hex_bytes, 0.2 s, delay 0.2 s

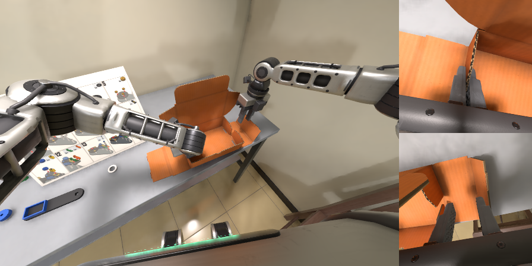R 193 409 404, -8 100 -4, 91 9 41, 33. L -67 465 300, -24 84 48, 90 0 44, 2. Base. Head -8 52. Camera 493, 0 78 62, 100 0 0

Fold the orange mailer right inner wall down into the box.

7FF9EE8A285C80D803FFF800800800800800800FFF8027FD7FE800800
